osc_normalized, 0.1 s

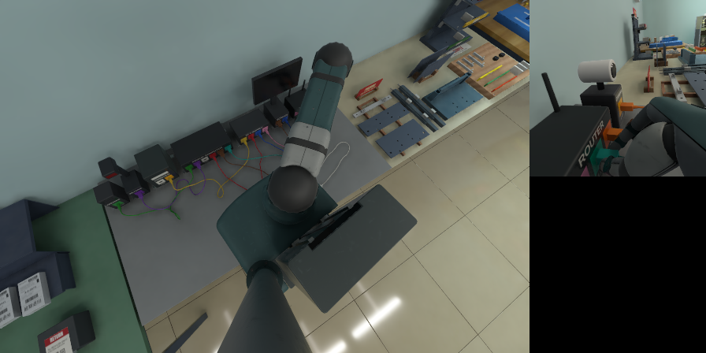R 404 -459 44, 74 -16 -66, -19 -98 3, 2, tips 16 35 124, 16 58 126, 7 45 62. Base. Head -38 69. Camera -16 139 903, 29 -22 -93, -61 -79 0

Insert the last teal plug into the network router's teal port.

[0.012, -0.001, -0.001, 0.000, 0.000, 0.000, 1.00, 0.000, 0.000, 0.000, 0.000, 0.000, 0.000, 0.000, 0.000, 0.000, 0.000, 0.000, 0.000, 0.000, 0.000]
